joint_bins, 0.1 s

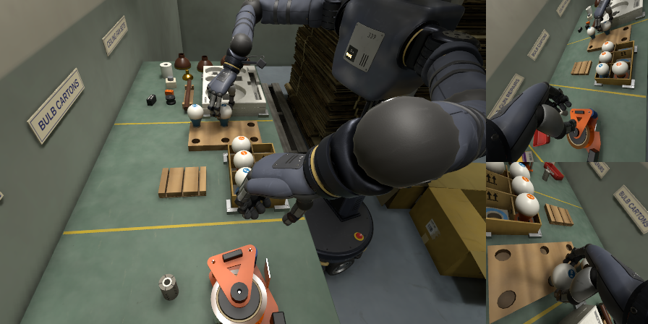R joints 82 46 -92 111 -124 56 -136, 541 -110 85, 0 0 -100, 87 50 0, 53, tips 15 11 125, 24 80 126, 6 78 126, -10 41 66, -21 39 60. L joints 89 47 -58 38 99 -95 -66, 629 449 253, 0 0 -100, -50 86 0, 27, tips 15 -26 124, 21 -68 125, 4 -68 125, -13 -68 122, -27 -71 109. Torso joints 700. Camera 774 657 574, -28 -68 -67, -94 35 4

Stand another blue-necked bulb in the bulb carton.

128 128 128 128 128 128 128 132 128 124 128 128 127 128 128 132 127 128 128 128 128 128 128 128 128 128 128 128 128 128 70 128 128 128 128 128 128 128 128 128 128 128 128 128 128 128 128
